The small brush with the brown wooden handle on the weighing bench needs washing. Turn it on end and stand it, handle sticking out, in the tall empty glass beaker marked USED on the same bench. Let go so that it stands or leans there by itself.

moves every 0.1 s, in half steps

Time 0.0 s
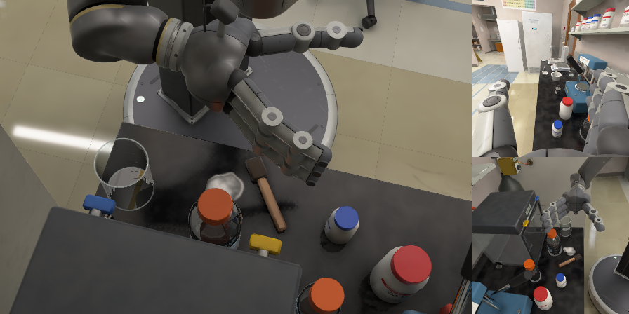C566 R531653338595507469469501405152t500408676i530590678m500590678r470590678e502576416

hold
Ri500503499r500503499
Ri500513494r500513494
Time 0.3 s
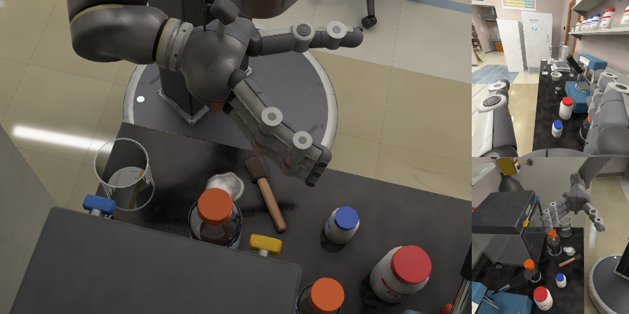C566 R531653339595507469469501405152t500408676i530592678m500590678r470592678e502576416

Ri500520490r500520490
Ri500527483r500527483
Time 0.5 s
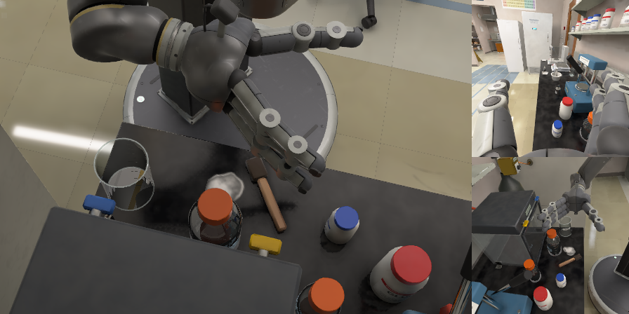C566 R531653339595507469469501405152t500408676i530606671m500590678r470606671e502576416

Ri500521485r500521485
Ri500514489r500514489
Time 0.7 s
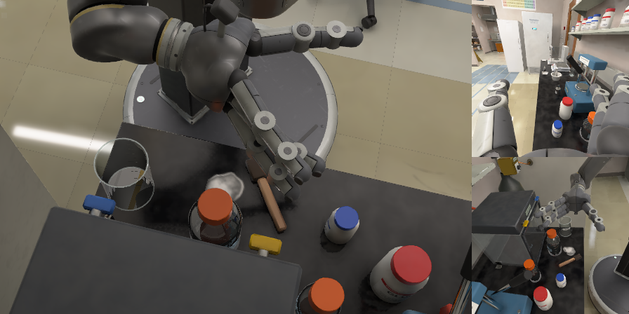C566 R531653339595507469469501405152t500407676i530620661m500590678r470620661e502576416

Ri500507494r500507494
hold
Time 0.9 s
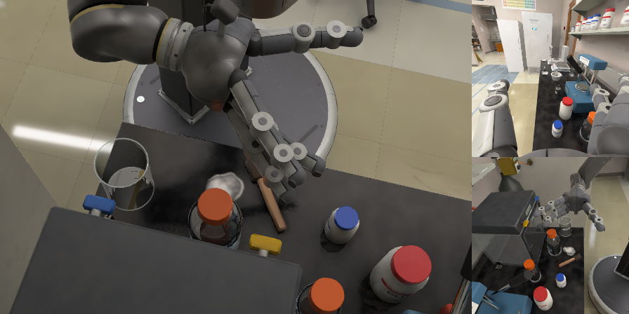C566 R531653339595507469469501405152t500407676i530624658m500590678r470624658e502576416

Rt500501500m500499500
R502502501497498501500t500509500m500491500
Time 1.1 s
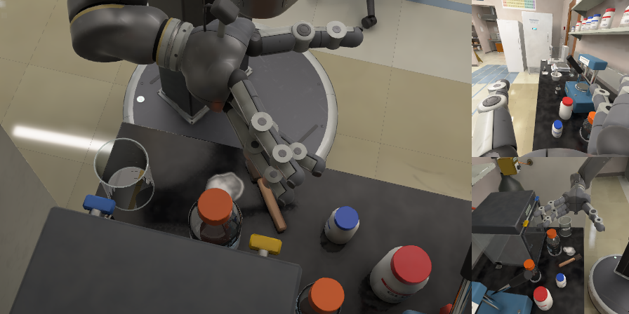C566 R531653339595507469469500405152t500408676i530624657m500589678r470624657e502576416

R503504502496494503500t500512500m500488500
R505508503490486506500t500511499m500489499
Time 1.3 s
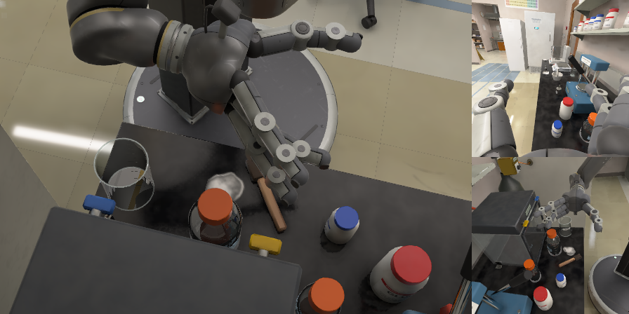C566 R531653339596508472472498404139t500417677i530624657m500579679r470624657e502576415

R507512504483480509500t500509499m500490499
R510518503480472512500t500507500m500489500
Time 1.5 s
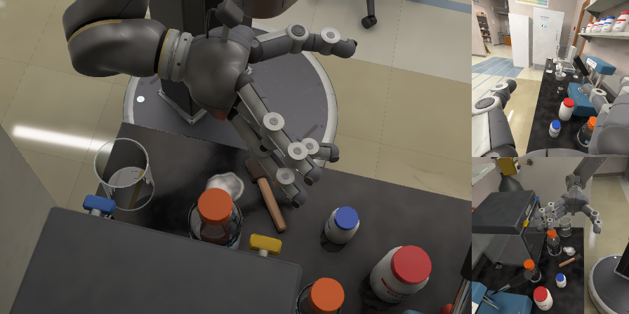C566 R532655340597510480481490402128t500422676i530624657m500573678r470624657e501577413

R515522506475464516500t500507500m500488500
R517526507471460518500t500507500m500488500
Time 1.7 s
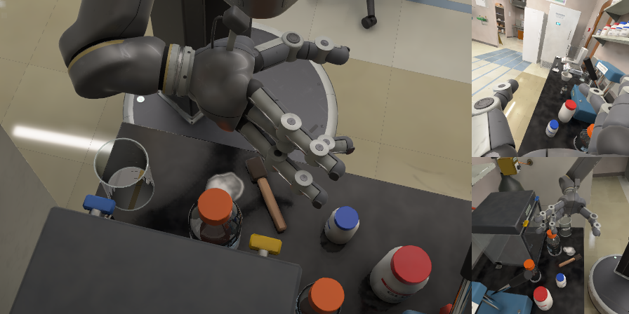C566 R534657340599513490492482402120t500425676i530624657m500568678r470624657e499578409

R518526505470458518500t500507500m500488500
R518526505470458518500t500508500m500488500
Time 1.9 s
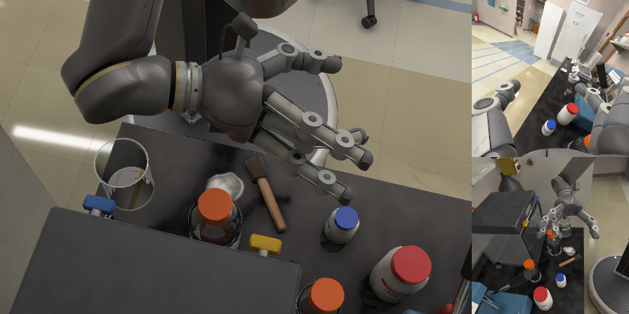C566 R536661342597521507514468406105t500430676i530624657m500558678r470624657e498580405

R518528505469458519500t500508499m500488500
R519528503469458519500t500509499m500488497
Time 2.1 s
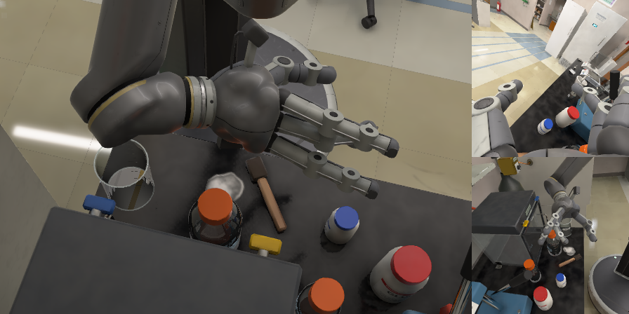C566 R538664342593530520531458415093t500435676i530624657m500551678r470624657e498582402

R517528503469456519500t500509500m500488492
R516530500470456518500t500509500m500487486
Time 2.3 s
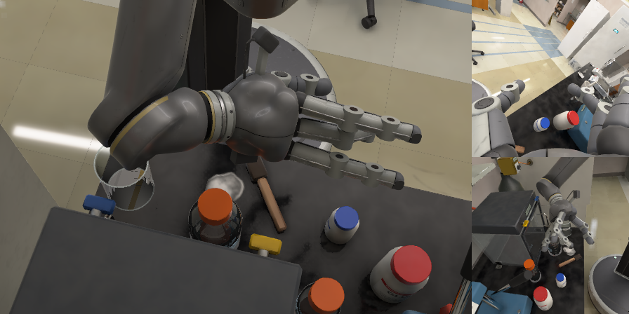C566 R539668343587539531548451427079t500439676i530624657m500542672r470624657e499583400

R514532499468458517500t500510500m500488485
R514534499468456517500t500510500m500490490
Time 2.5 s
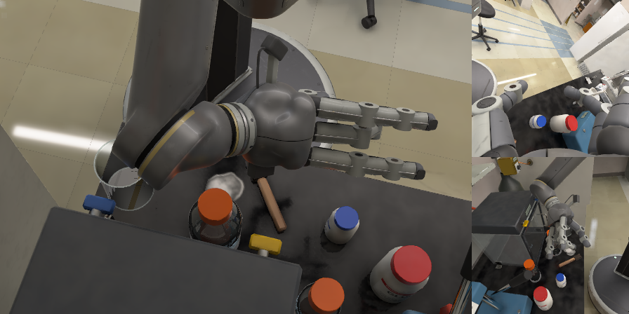C566 R541672343578548539562447442066t500445676i530624657m500534662r470624657e500584398

R514536499470456518500t500511496m500497496
R514538496470456518500t500512490m500497499
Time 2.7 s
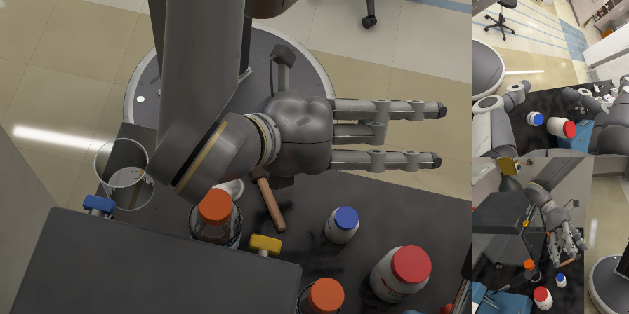C566 R542676343567558546574445460056t500452674i530624657m500531660r470624657e501584395

R510540494471456516500t500512486
R509544491471454516500t500513486
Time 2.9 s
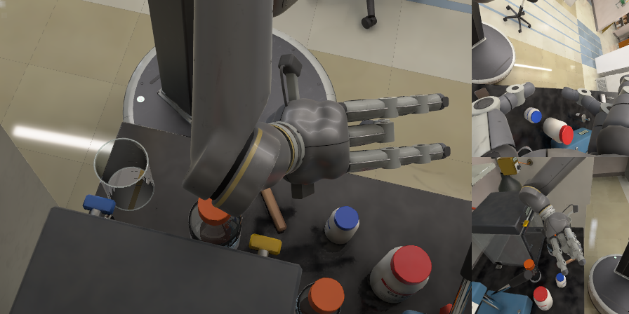C566 R543681342555567550582446480046t500461665i530624657m500530660r470624657e504585394

R508546490471454516500t500510494m500496499
R504550489472454514500t500506501i500495504m500486495r500495504
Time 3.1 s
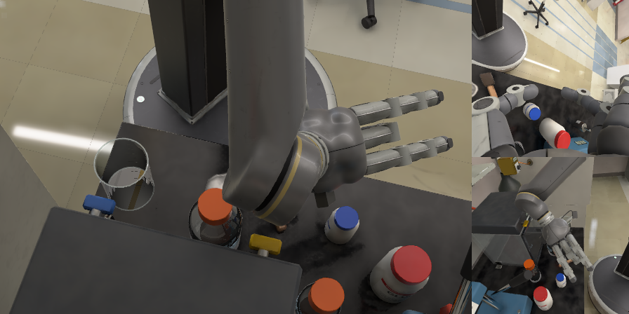C566 R543687341542575551587450501038t500467660i530624657m500528659r470624657e506586392

R501552487470454513500t500497501i500501500m500501500r500501500
R495556484470454513500t500498497i500501499r500501499
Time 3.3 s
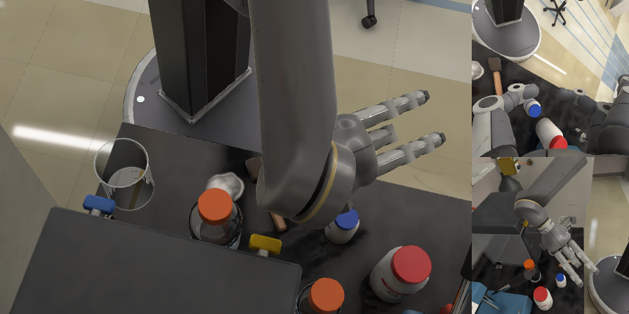C566 R543693339530582548587455523035t500466661i530623658m500525658r470623658e508586390

R490558485472454514500t500499497
R482560483472454514500t500501498m500503501
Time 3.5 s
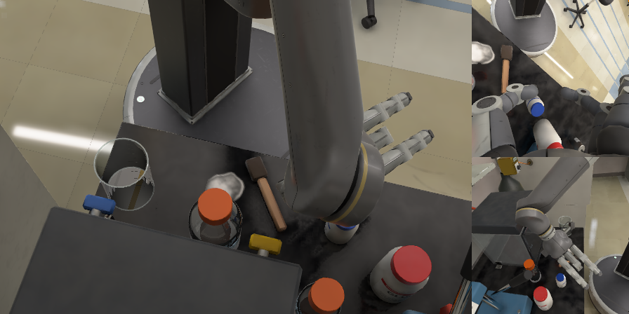C566 R541700337517588544583463542040t500466659i530624657m500529660r470624657e511587389

R475564479472454514500t500502499
R469562481473458512500t500504499m500498500
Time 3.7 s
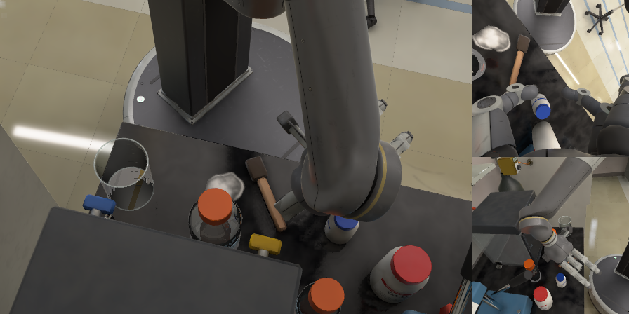C566 R539705335508592538577470556040t500467658i530624657m500530660r470624657e513587389

R466556483476464510500t500502500m500500501
R467548486482470508500m500501500
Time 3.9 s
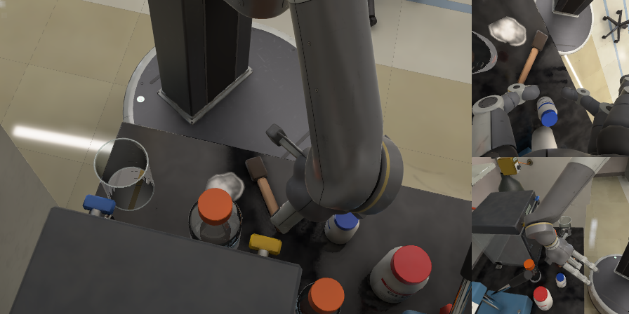C566 R534713333498596529568479571037t500469658i530624657m500529660r470624657e513587388

R468542487484474507500m500501500
R468540487483476506500
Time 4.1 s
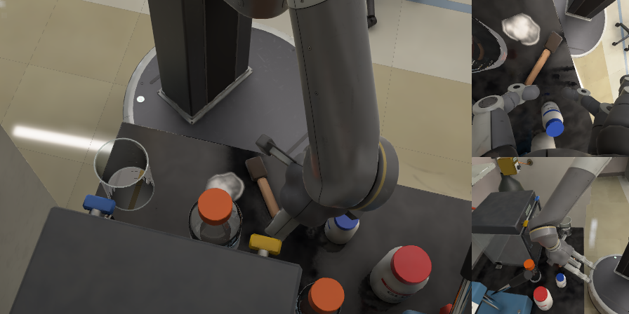C566 R530718331493597523561485578038t500469658i530624657m500530660r470624657e513588388

R467538489484478505500
R473532492488482505500
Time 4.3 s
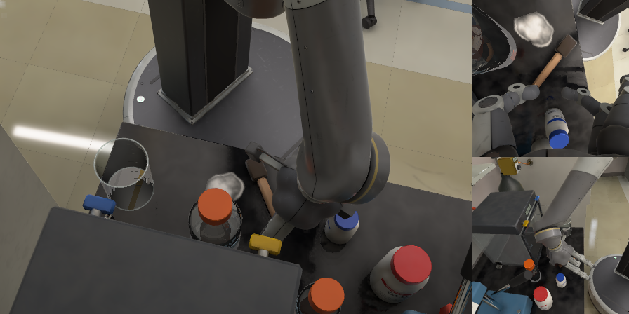C566 R527722330490598517554491584038t500469658i530624657m500530660r470624657e513588388

R479526493491486504500
R487514495495492502500
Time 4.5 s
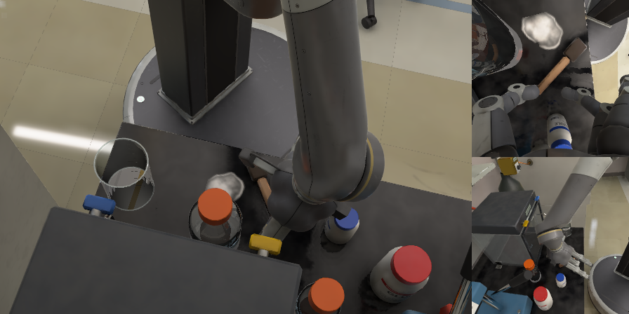C566 R525725329488598514550494586038t500469658i530624657m500530660r470624657e513588387

hold
R500500500
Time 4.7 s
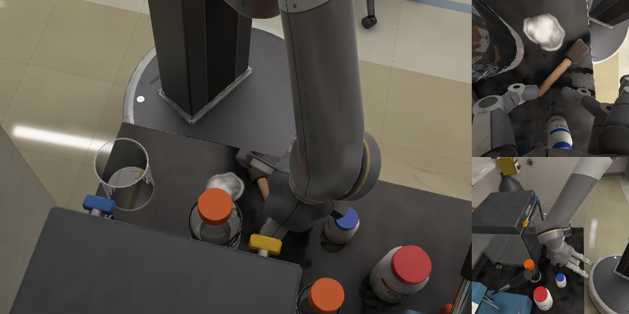C566 R524725329488598514550494586038t500469658i530624657m500530660r470624657e513588387

hold
hold
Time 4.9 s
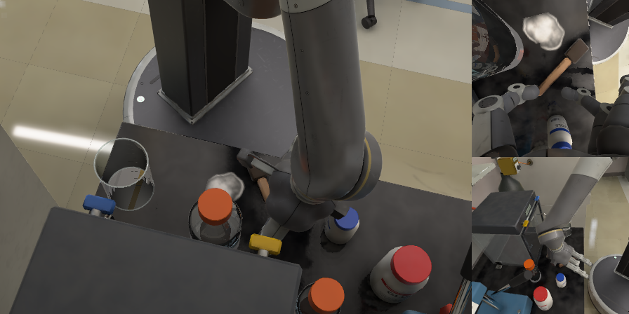C566 R524725329488598514550494586038t500469658i530624657m500530660r470624657e513588387

R497502501
R495506502
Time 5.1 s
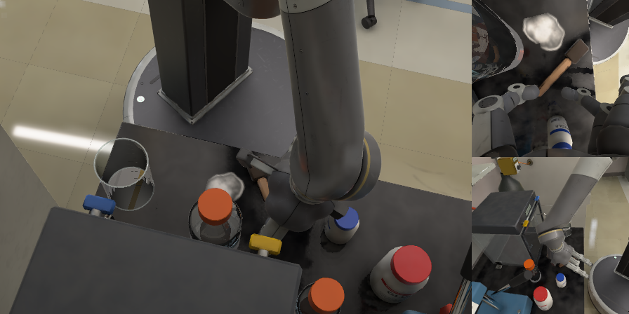C566 R524725329488598514550494586038t500469658i530624657m500530660r470624657e513588387

R495510502499502502500
R495510502
